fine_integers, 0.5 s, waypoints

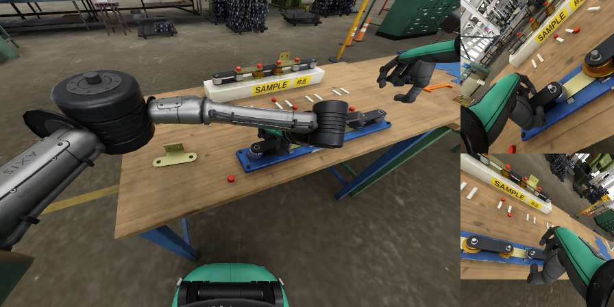R 538 -411 178, 1 0 -100, 100 1 1, 29, tips 16 16 107, 16 78 108, 6 43 74, -10 40 66, -21 39 59. L 482 -126 48, 12 8 -99, -95 -28 -14, 18, tips 18 -24 107, 18 -68 108, 6 -45 63, -10 -43 56, -22 -42 51. Base. Head 0 40. Camera 162 -1 390, 64 0 -77, 0 -100 0
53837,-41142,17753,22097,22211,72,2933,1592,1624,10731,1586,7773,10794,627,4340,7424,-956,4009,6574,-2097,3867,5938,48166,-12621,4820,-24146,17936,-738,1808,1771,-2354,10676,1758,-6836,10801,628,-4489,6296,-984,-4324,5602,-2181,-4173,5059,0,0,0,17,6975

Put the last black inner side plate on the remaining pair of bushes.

53822,-41082,17779,22093,22209,65,2960,1590,1631,10732,1570,7776,10787,628,4341,7435,-961,4001,6576,-2068,3870,5939,48105,-12512,4784,-24148,17938,-736,2393,1715,-1995,10647,1751,-7198,10740,629,-4445,6300,-1000,-4306,5589,-2128,-4133,5089,-2,-2,0,15,6974
